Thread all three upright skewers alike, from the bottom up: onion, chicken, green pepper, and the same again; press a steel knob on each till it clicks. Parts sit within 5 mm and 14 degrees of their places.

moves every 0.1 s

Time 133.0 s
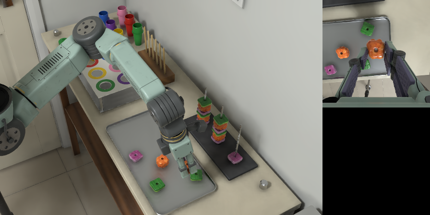C544 R518728433521597509538500408034e453673502

R541473525500496499500
R541473526501496499500
R541472525501496499500
R542471525501496499500
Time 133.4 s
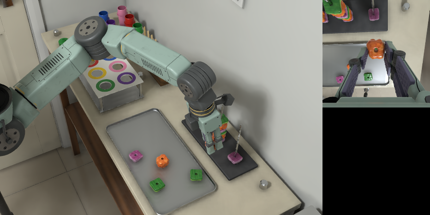C544 R535716444521597510544500410034e455670497

R541473524500496499500
R534477521500497499500
R525484515501498499500
R514491508
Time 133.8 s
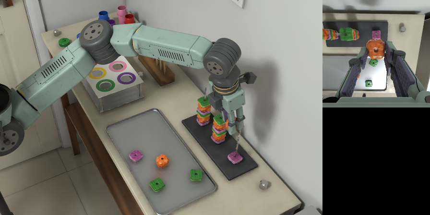C544 R548707452520597511547500412034e459669490

hold
hold
R500500500
R502500501
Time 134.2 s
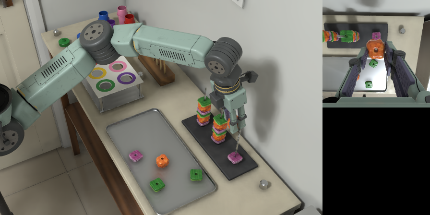C544 R548707452521597512547500412034e460668489

R508500505
R515501508500499499500
R514502507
R509502504
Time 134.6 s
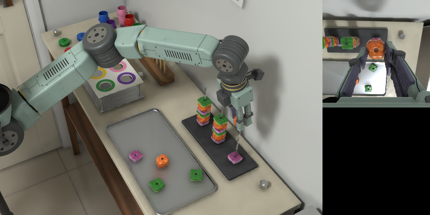C544 R553707454521597512548500412034e462669487

R504503502
R501505501
R500507500
R500510500
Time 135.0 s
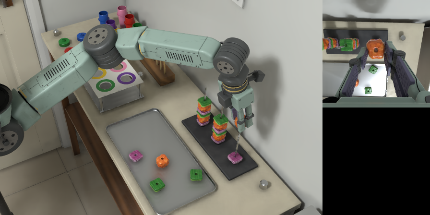C544 R554710455522597512548500412034e462670487

R500518500
R500527500
R500536501
R500542501
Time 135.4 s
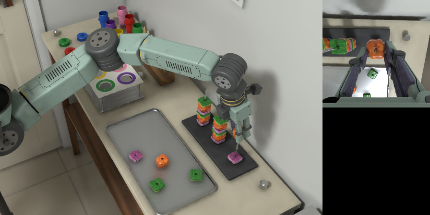C544 R554722455522597512548500412034e462675490

R500545501
R500546501
R500539501
R500530501
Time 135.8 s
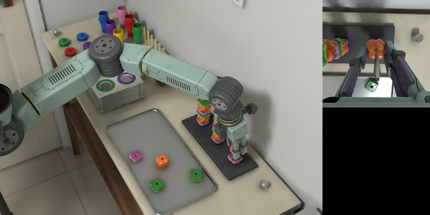C544 R554740455522597512548500412034e463683494

R500519501
R500509501
hold
hold
hold
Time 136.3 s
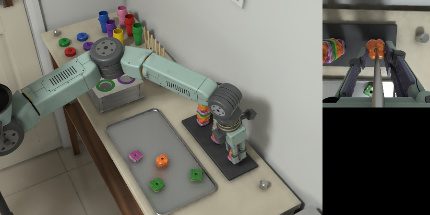C544 R554744455522597512548500412034e463686494

R500499501500500501510
hold
R501499500500500500500
hold
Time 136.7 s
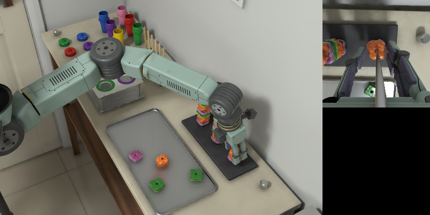C544 R554744455521597512548500412044e463686494

hold
hold
R495494499500501500500
R487484495500503500500
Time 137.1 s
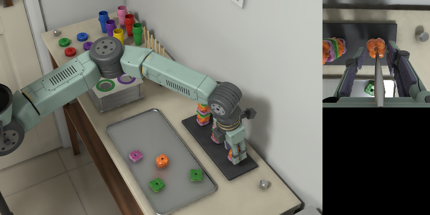C544 R553742454521597511547500412044e463685494

R475483491500509500500e487493515
R463494487500517500500
R455506484500523500500
R451510482500526501500
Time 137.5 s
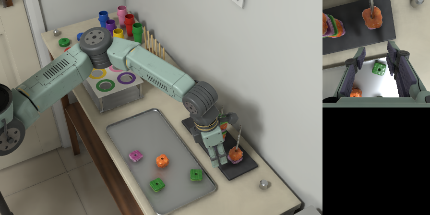C544 R537740448525597506522500402044e455683503

R455509484500523501500
R463508487500519501500
R477506491499512501500
R490503496499506501500
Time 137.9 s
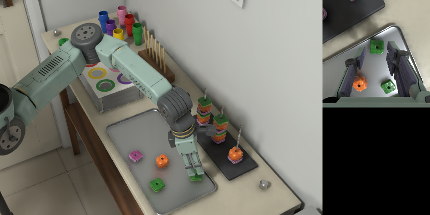C544 R523743444525597500498500400044e448685511

hold
R500500500500500501500
hold
R500505500
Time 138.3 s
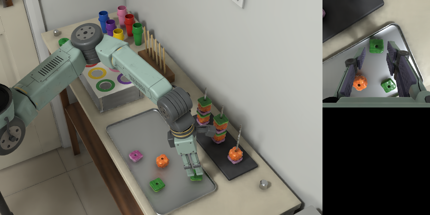C544 R523743444524597500498500400044e448685511

R500514500
R500520500
R500520500
R500515500
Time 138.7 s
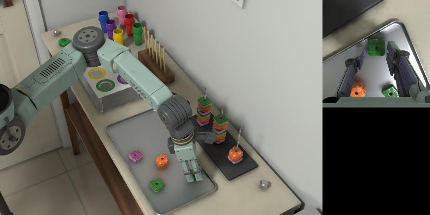C544 R523751444524597500498500400044e448688511

R500510500
R500505500
hold
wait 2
R500500500500500500488
